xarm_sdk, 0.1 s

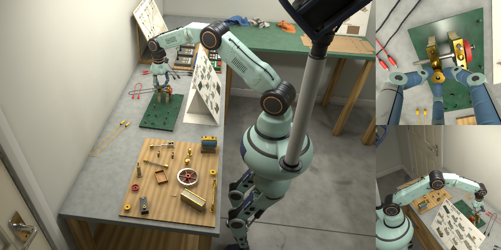R 564 -297 975, 0 0 -100, -68 73 0, 19, tips 0 -17 146, 15 9 147, -16 9 146. Base. Camera 263 1046 1853, 8 -76 -65, -99 -12 3
arm.set_servo_cartesian([563.6, -296.7, 975.3, 180.0, -0.3, -137.2])
arm.set_gripper_position(116)
arm.move_thumb(0.0, -17.3, 146.1)
arm.move_index(14.7, 8.7, 146.6)
arm.move_middle(-16.4, 8.7, 146.3)
base.move(0.0, 0.0, 0.0)

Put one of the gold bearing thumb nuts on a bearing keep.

arm.set_servo_cartesian([563.6, -296.7, 972.9, 180.0, -0.3, -137.2])
arm.set_gripper_position(23)
arm.move_thumb(0.0, -11.9, 143.7)
arm.move_index(7.7, 3.7, 143.6)
arm.move_middle(-8.2, 4.6, 142.4)
base.move(0.0, -0.1, 0.0)
